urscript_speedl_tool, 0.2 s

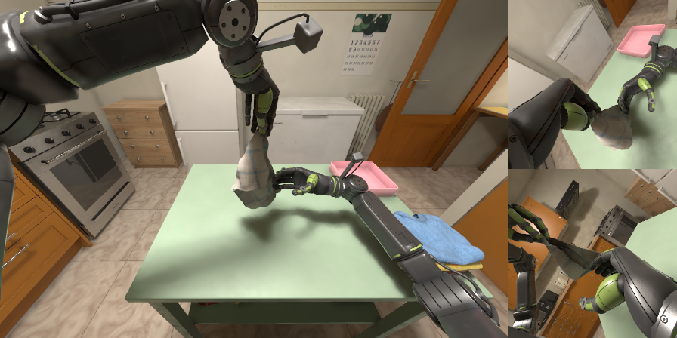R 88 305 351, -77 -16 -62, -62 -1 78, 56, tips 15 11 125, 21 82 125, 4 82 125, -13 83 122, -28 85 109. L 23 157 370, -1 100 0, -44 -1 -90, 0, tips 14 -46 123, 22 -51 126, 3 -50 127, -12 -47 122, -28 -49 109. Base. Camera 1309, 0 58 81, 100 0 0

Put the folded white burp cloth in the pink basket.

speedl(in_tool([-0.016, 0.050, 0.074, 0.00, 0.00, 0.00]), a=5) # right
rq_move(106) # right
set_thumb([0.000, 0.000, 0.000]) # right
set_index([0.000, 0.000, 0.000]) # right
set_middle([0.000, 0.000, 0.000]) # right
set_ring([0.000, 0.000, 0.000]) # right
set_little([0.000, 0.000, 0.000]) # right
speedl(in_tool([0.000, 0.000, 0.000, 0.00, 0.00, 0.00]), a=5) # left
rq_move(255) # left
set_thumb([0.000, 0.000, 0.000]) # left
set_index([0.000, 0.000, 0.000]) # left
set_middle([0.000, 0.000, 0.000]) # left
set_ring([0.000, 0.000, 0.000]) # left
set_little([0.000, 0.000, 0.000]) # left
set_base([0.000, 0.000, 0.00])
